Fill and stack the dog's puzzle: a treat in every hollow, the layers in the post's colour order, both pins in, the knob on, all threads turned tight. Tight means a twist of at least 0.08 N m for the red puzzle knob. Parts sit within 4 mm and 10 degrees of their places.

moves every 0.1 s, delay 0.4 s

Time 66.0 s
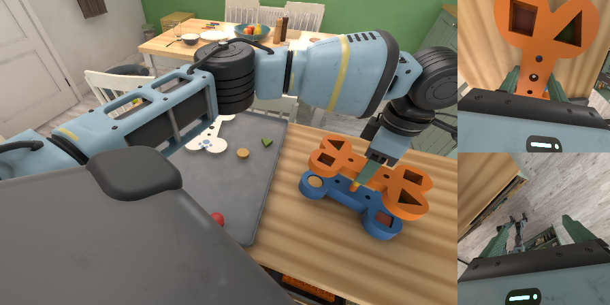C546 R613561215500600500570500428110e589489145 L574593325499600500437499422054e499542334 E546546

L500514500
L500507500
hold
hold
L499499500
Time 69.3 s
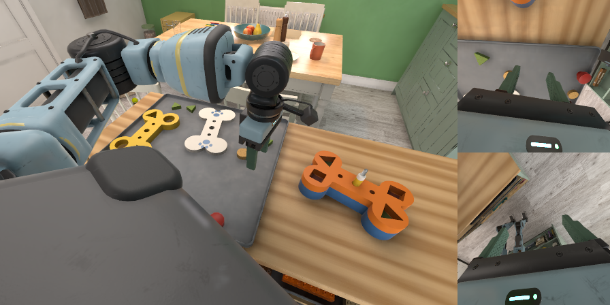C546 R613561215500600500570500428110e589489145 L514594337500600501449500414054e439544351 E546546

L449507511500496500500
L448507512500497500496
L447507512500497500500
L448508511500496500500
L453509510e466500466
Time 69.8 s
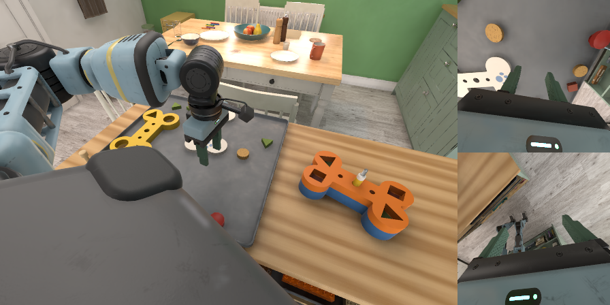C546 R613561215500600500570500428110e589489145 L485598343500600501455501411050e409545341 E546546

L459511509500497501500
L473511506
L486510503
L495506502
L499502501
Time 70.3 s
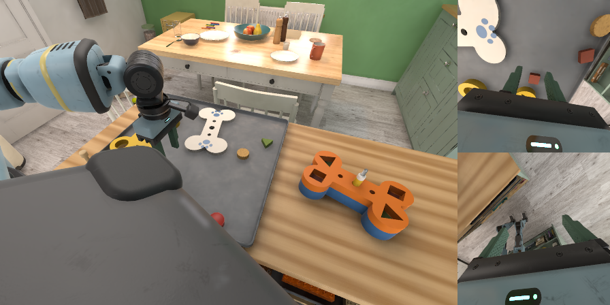C546 R613561215500600500570500428110e589489145 L457602349500600500460500408046e385544322 E546546

hold
hold
L500506499500499500500
L500512497
L500514497
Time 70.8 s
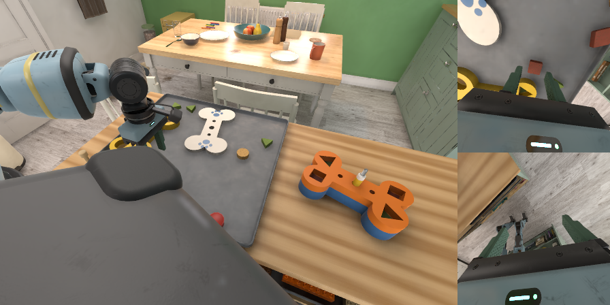C546 R613561215500600500570500428110e589489145 L449606350500600500462500407046e381544317 E546546

L500513499500500499500
L500508500
hold
hold
L500500500500500500479
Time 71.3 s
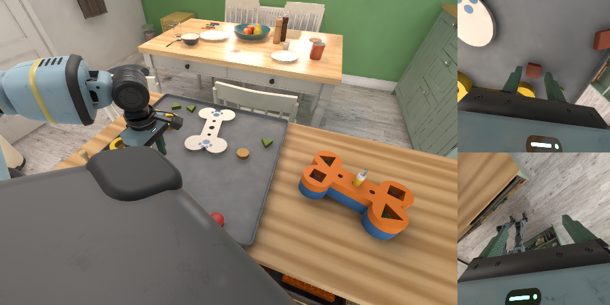C546 R613561215500600500570500428110e589489145 L449611349500600500463500407046e381544317 E546546

hold
hold
hold
L500499500
L501494500500499500500
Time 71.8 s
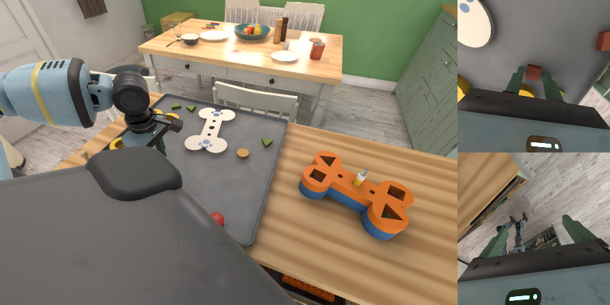C546 R613561215500600500570500428110e589489145 L449612349500600500463500407039e381543317 E546546

L506488499500498500500
L520485496500493500500
L536484494500487500500
L546487492499483500500
L551491490499482500500
L554492490500482500500
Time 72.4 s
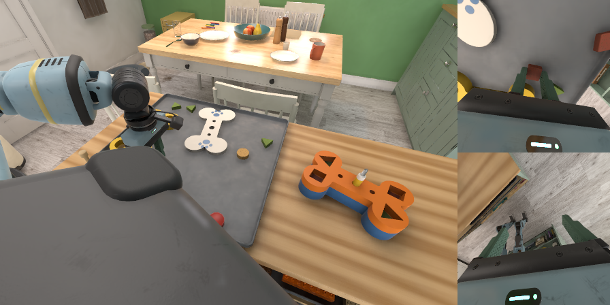C546 R613561215500600500570500428110e589489145 L450610349500600500464500407027e381543317 E546546

L554493490500481500500
L554493489500481500500e553499532
L554493489499481500500
L553492490500481500500
L553493490500481500500
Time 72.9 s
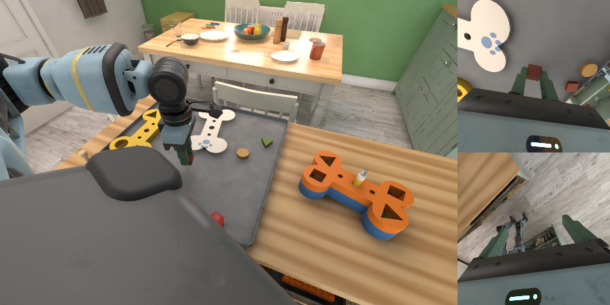C546 R613561215500600500570500428110e589489145 L475603345500600501493501400027e398545335 E546546

L553494490500482500500
L554493490500482500500
L554493490500481500500
L554493489500481499500e555495500
L554493490500481499500e553494496
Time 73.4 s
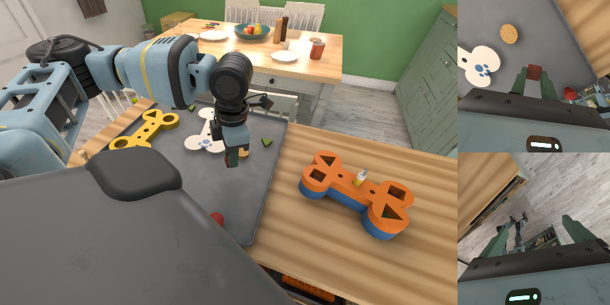C546 R613561215500600500570500428110e589489144 L504599339500600501528501404027e428545349 E546546

L553493490500482500500e554495492
L549497491500483500500e548497490
L544500492500485499500
L530504495500489499500
L516506497500494499500
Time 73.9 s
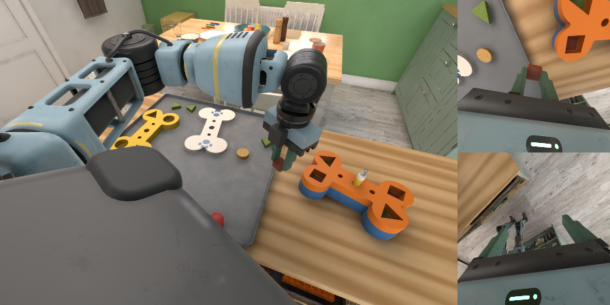C546 R613561215500600500570500428110e589489145 L534595334499600500560501420027e459543351 E546546

L506505499
hold
hold
hold
L500504501
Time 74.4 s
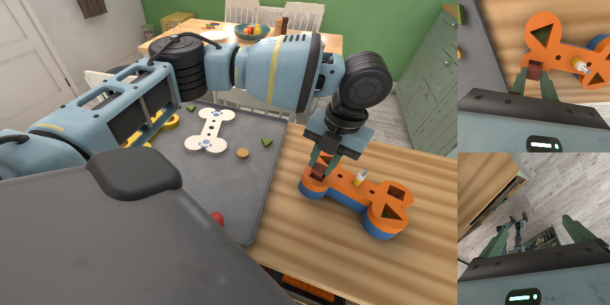C546 R613561215500600500570500428110e589489145 L553596330499600500577500436027e478543346 E546546

L500507501501499500500
L500509501
L500508500
L500508500
L500507500500500500511
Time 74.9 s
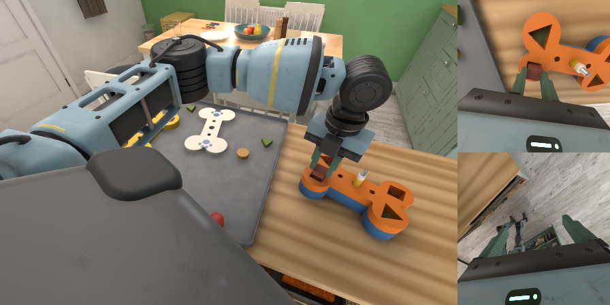C546 R613561215500600500570500428110e589489145 L554597331500600500577500437027e479544346 E546546

hold
hold
hold
hold
hold
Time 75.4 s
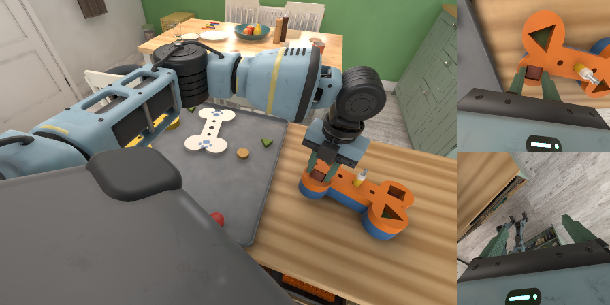C546 R613561215500600500570500428110e589489145 L554601331500600501578501437038e479546346 E546546

L498495501
L495490505
L485488515500498500500
L475490525500497500500
L467495532500496500500e464496510
L463500535499496500500e461497509
L461502537499495500500e460500507
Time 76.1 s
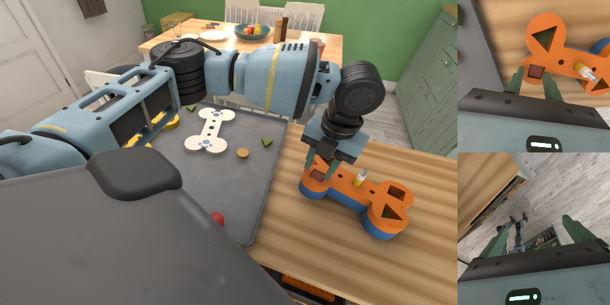C546 R613561215500600500570500428110e589489145 L552599332500600501578501437038e478545346 E546546

L462503537500495500500e462501505
L462502537501495500500
L462503537500496501500
L462502538500496500500
L461503538500495500503
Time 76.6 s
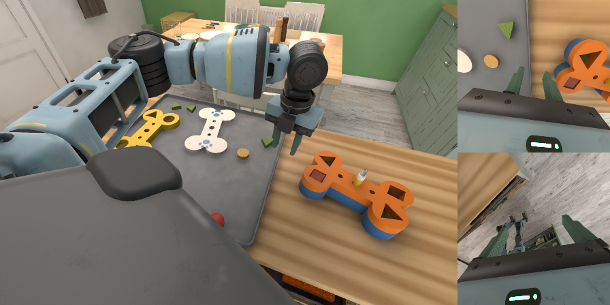C546 R613561215500600500570500428110e589489145 L533597350500600500583500444038e459544351 E546546

L462502537500495500500e472499497
L462502537500495501500e475498496
L462502538501495500500e477499496
L462503537501496500500e480500496
L462503537500496500500
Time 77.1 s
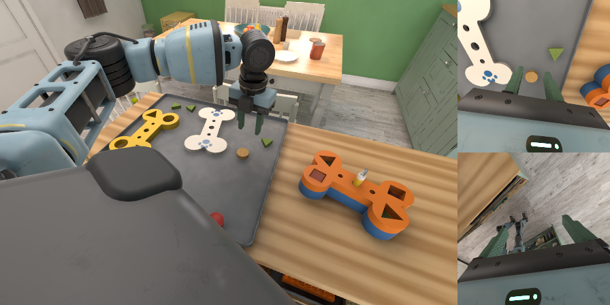C546 R613561215500600500570500428110e589489144 L512598370500600500588500452041e439545351 E546546

L462502537500495500500
L461503538500495500500
L462502537501495500500
L462503537501495501500
L462504537501496501500
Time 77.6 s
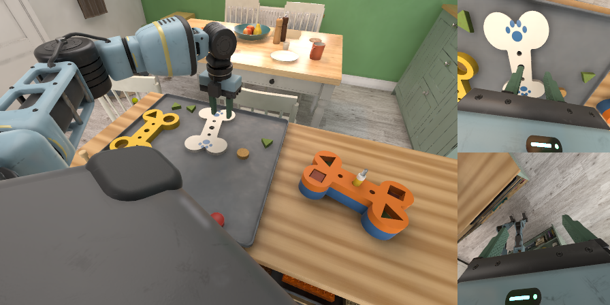C546 R613561215500600500570500428110e589489145 L493600389500600500591500458041e428545349 E546546

L466505534501496500500e506499503
L471508529500496500500e509499502
L480509520
L489509511501499500500
L496506504
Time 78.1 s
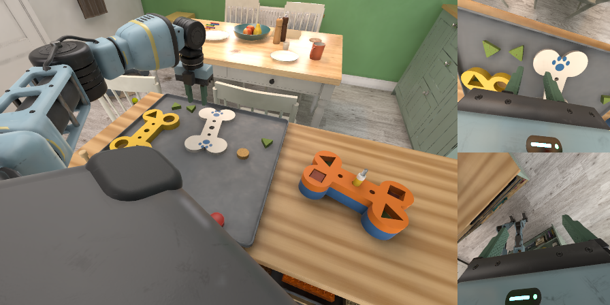C546 R613561215500600500570500428110e589489145 L470602411500600500595500467041e425546348 E546546

hold
hold
L501503499500499501500
L501507498
L501512498500499500500
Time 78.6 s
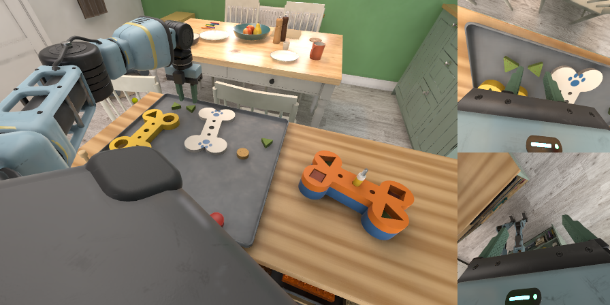C546 R613561215500600500570500428110e589489144 L463605418500600500596500470041e428547349 E546546

L501514498
L501512499500499500500
L501508500
L500504500
hold
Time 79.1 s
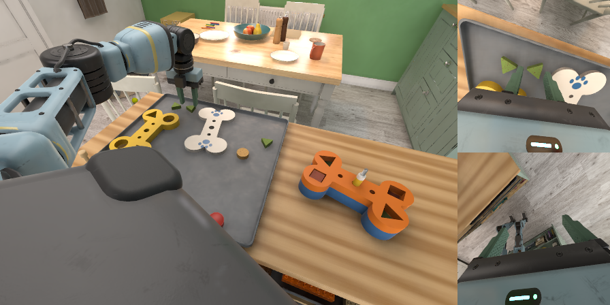C546 R613561215500600500570500428110e589489145 L463609417500600500596500472041e428548349 E546546

hold
L500500500500500500487
hold
hold
hold
L500497500
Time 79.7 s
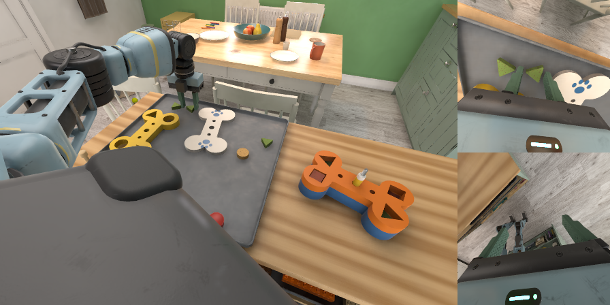C546 R613561215500600500570500428110e589489145 L463612417500600500596500473041e428549349 E546546

L501491499
L507484494500501500500
L517479487500503500500
L529479479500504500500
L537485473499504500500
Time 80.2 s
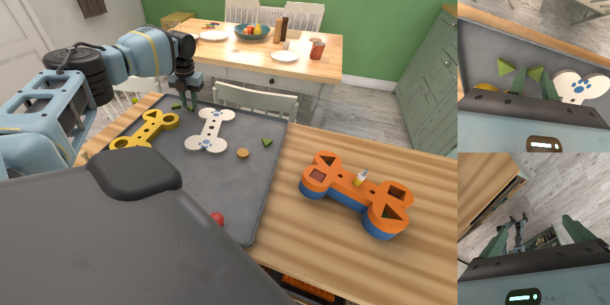C546 R613561215500600500570500428110e589489144 L463611417500600500596501472030e428549349 E546546

L542491469499505500500e505495501
L543495469500505500500e508495502
L543496468500505500500e512497503
L543496468499505500500e515499503
L543495468499505500500e519499504
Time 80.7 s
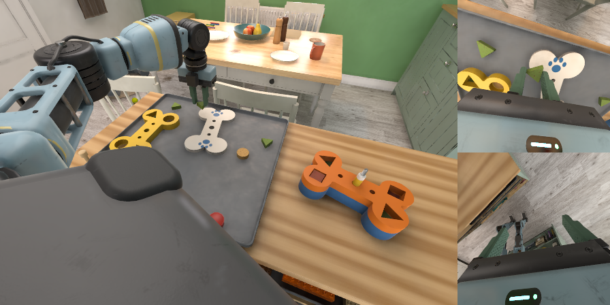C546 R613561215500600500570500428110e589489145 L477602407499600500594501467030e427546349 E546546

L543496468499505500500e520499503
L543495468500505499500e522498503
L543495469500505499500
L543496469500505500500
L543496468499504500500
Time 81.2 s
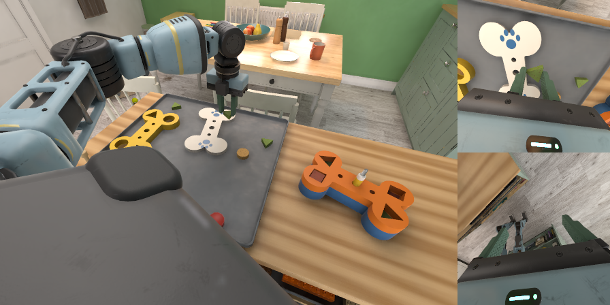C546 R613561215500600500570500428110e589489145 L500600390499600500591501458030e434545350 E546546

L543496468499504500500
L543496468500505500500e536496498
L543495468500505500500e537494496
L542495469500505500500e538496494
L543496469500505499500e539498492
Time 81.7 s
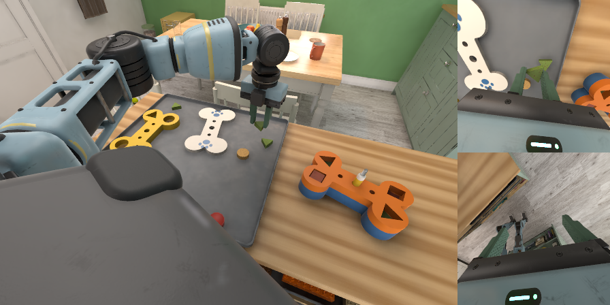C546 R613562215500600500570500428110e589489145 L524597373499600500587501450030e449545352 E546546

L543496469500505499500e540498489
L541497470500505500500e539498487
L538501472500504500500e537500486
L528505479500503500500
L517506487500502499500
